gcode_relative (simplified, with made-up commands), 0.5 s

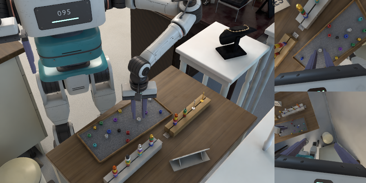R 425 -200 384, 0 0 -100, 0 -100 0, 128. L 421 205 38, 0 0 -100, -20 -98 0, 27. Camera 1153 -36 966, -66 21 -72, 30 95 0

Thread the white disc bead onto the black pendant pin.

T2 G91 G1 X0.0 Y0.1 Z-16.4
